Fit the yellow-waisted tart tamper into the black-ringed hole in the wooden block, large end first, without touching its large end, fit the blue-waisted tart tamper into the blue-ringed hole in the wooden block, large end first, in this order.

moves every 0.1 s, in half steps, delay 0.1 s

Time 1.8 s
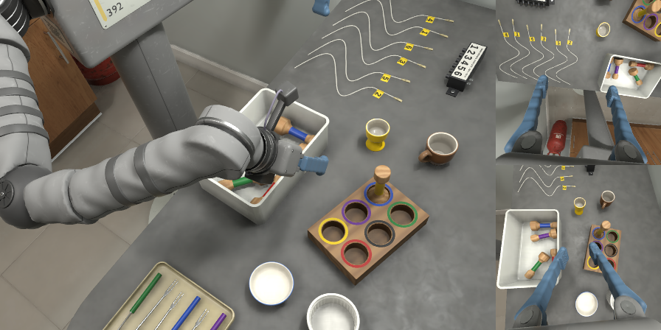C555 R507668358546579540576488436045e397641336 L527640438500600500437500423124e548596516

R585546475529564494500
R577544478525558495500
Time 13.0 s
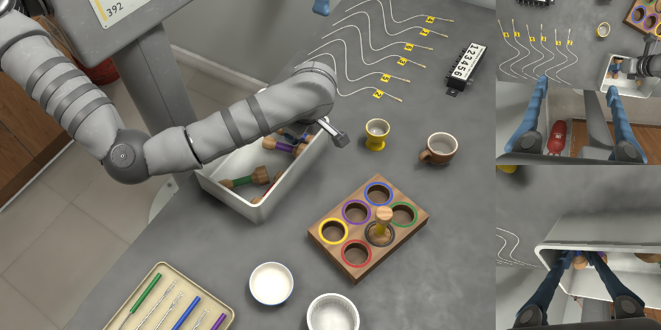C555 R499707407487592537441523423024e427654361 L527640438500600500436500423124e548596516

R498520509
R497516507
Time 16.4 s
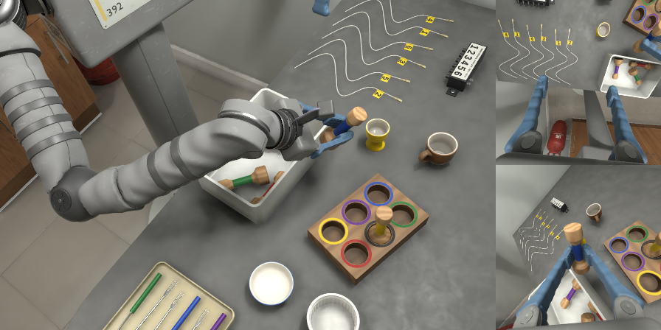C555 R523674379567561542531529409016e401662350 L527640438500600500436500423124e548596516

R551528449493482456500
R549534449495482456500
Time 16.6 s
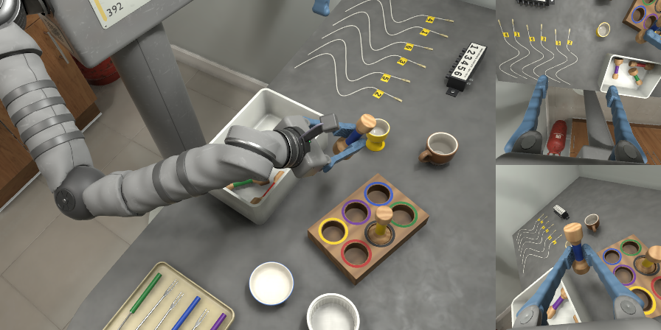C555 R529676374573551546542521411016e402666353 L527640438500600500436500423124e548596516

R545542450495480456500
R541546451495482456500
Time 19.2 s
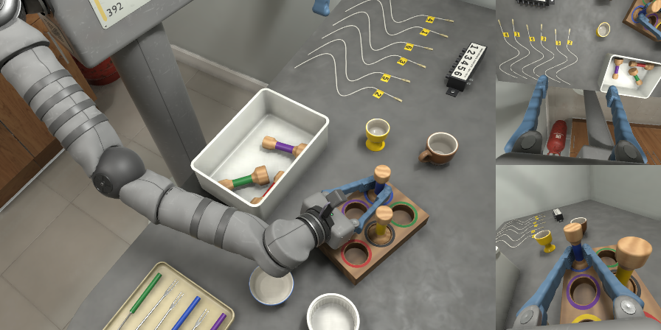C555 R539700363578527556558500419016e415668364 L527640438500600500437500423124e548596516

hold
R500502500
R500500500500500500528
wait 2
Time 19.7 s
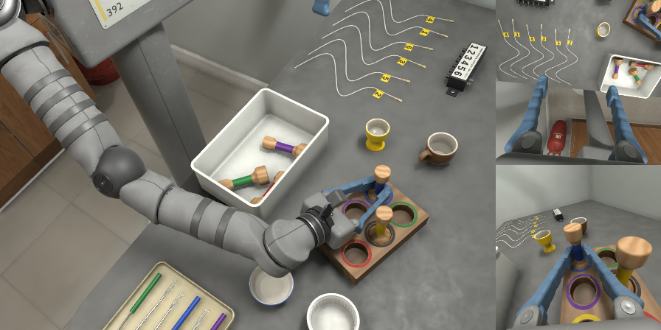C555 R539700363578527556558500419016e415668364 L527640438500600500436500423124e548596516

hold
hold
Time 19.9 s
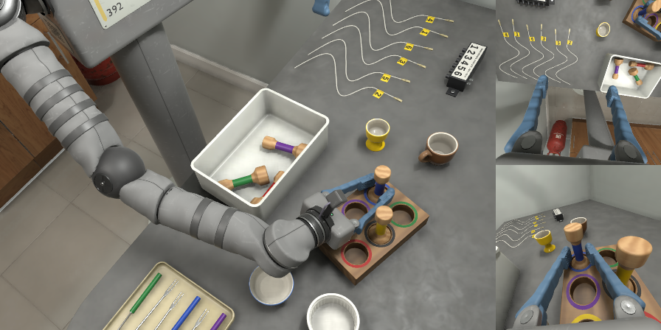C555 R539700363578527556559500419042e415668364 L527640438500600500436500423124e548596516

hold
R497498496
R484494489
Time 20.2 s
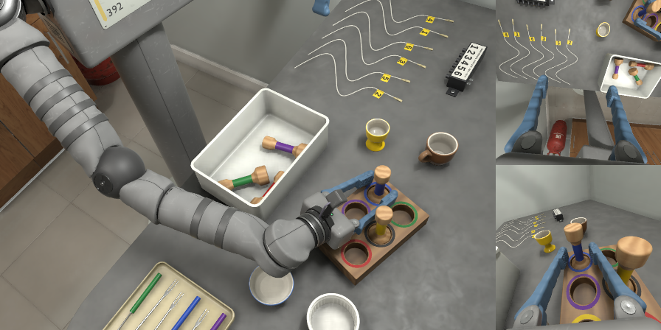C555 R539700363578527556559500419045e415668364 L527640438500600500437500423124e548596516

R469486476
R450464465
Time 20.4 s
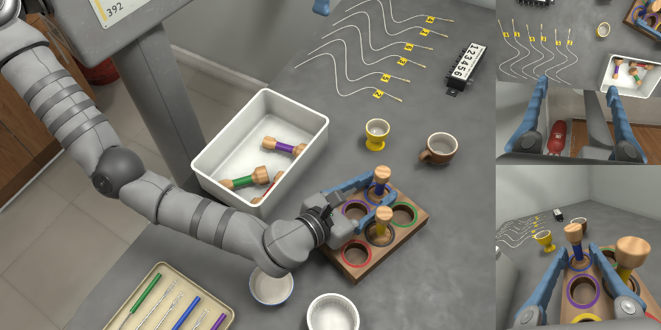C555 R539699362578527556558500419045e414668363 L527640438500600500437500423124e548596516

R443438458
R441414459e439498459
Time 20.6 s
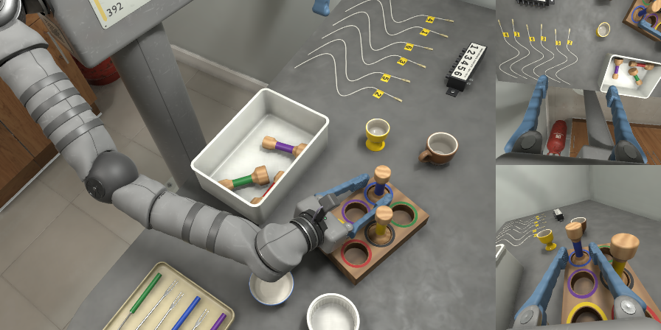C555 R535697359578527556558500419045e410669361 L527640438500600500437500423124e548596516

R448406464
R460416471
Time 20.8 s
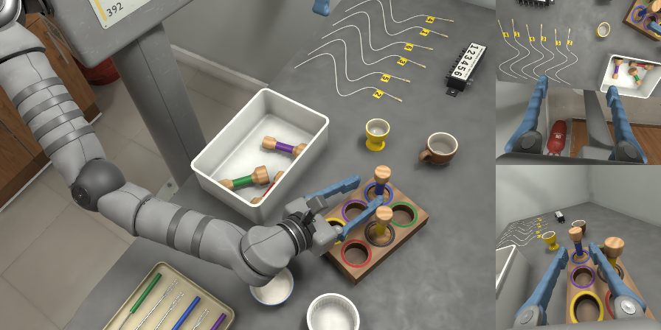C555 R530691356578527556558500419045e404669357 L527640438500600500436500423124e548596516

R469436480
R484462489
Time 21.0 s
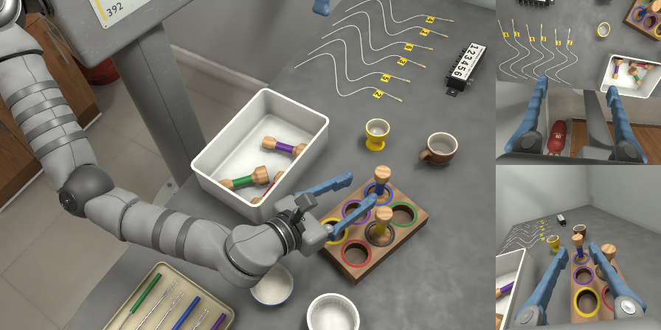C555 R526683353578527556558500419045e400668354 L527640438500600500437500423124e548596516

R493482495
hold
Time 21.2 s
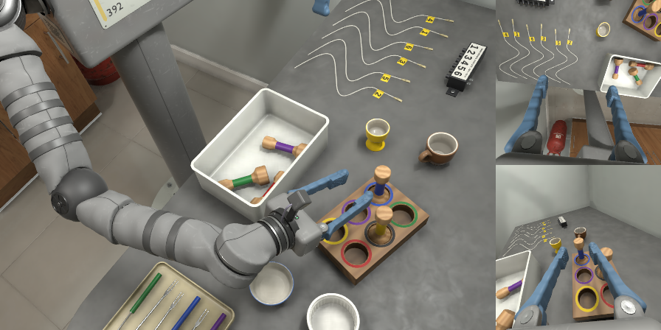C555 R524679352578527556558500419045e398667353 L527640438500600500437500423124e548596516

hold
hold
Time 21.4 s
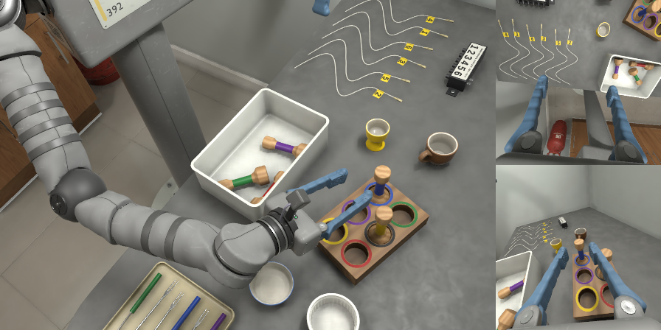C555 R524678351578527556558500419045e398667352 L527640438500600500437500423124e548596516

R495484497500500500516
R493468495
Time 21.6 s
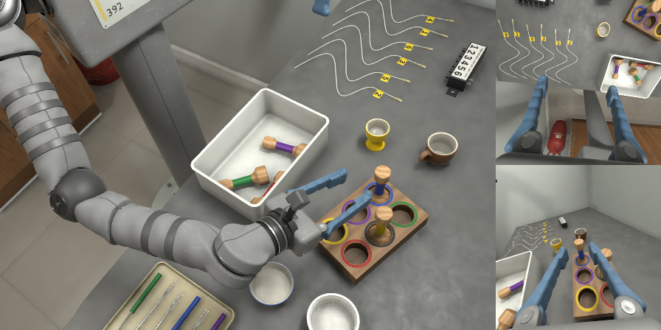C555 R523678351578527556558500419045e398667352 L527640438500600500436500423124e548596516

R488446490
R484434489
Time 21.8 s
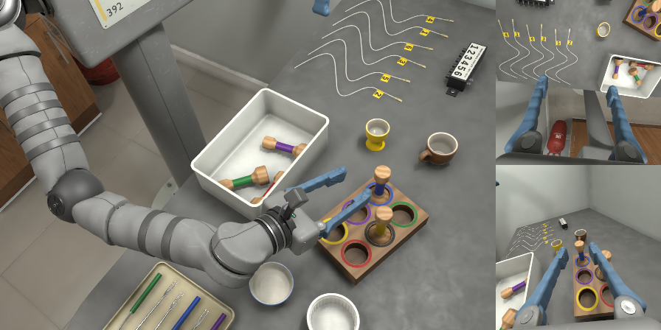C555 R523675351578527556558500419045e398667352 L527640438500600500436500423124e548596516

R484436489
R486448491
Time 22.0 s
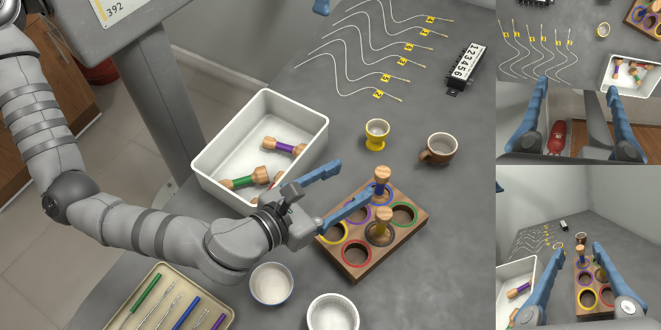C555 R521669350578527556558500419061e396665350 L527640438500600500436500423124e548596516

R493468495
hold
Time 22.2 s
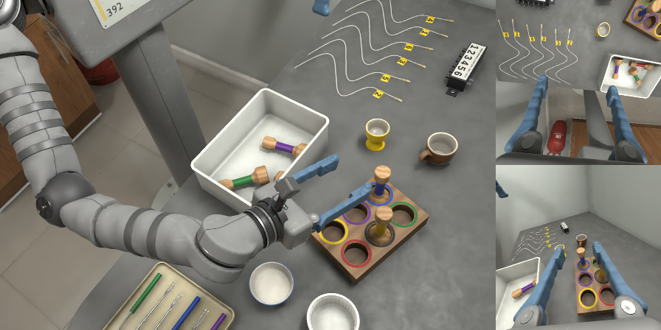C555 R520664349578527556558500419061e395663348 L527640438500600500436500423124e548596516

hold
hold
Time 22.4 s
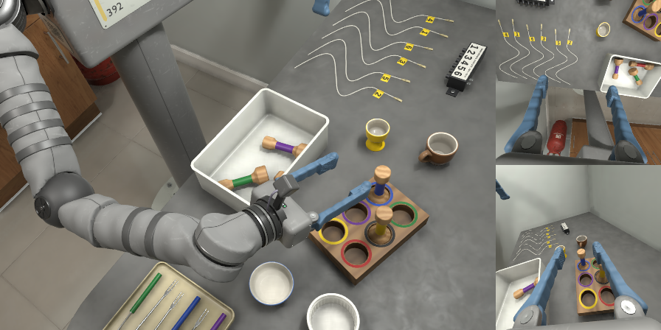C555 R520663349578527556558500419061e395663347 L527640438500600500437500423124e548596516

hold
hold
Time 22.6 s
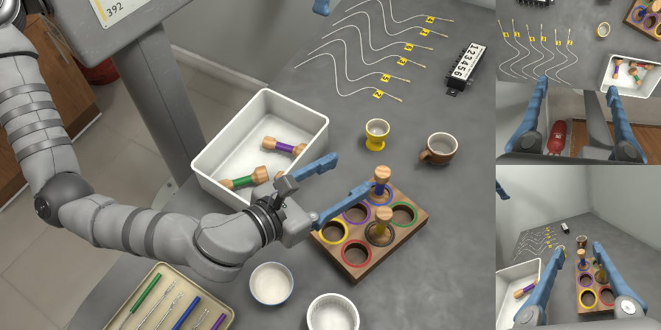C555 R520663349578527556558500419061e395663347 L527640438500600500437500423124e548596516

hold
hold
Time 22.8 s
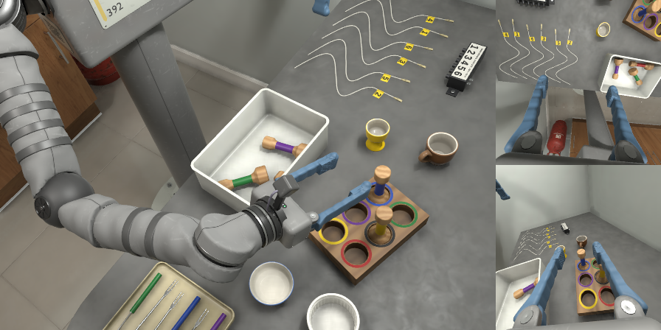C555 R520663349578527556558500419061e395663347 L527640438500600500437500423124e548596516

hold
hold
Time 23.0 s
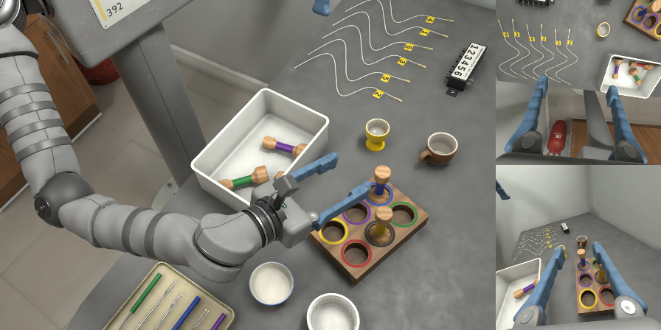C555 R520663349578527556558500419061e395663347 L527640438500600500436500423124e548596516

done
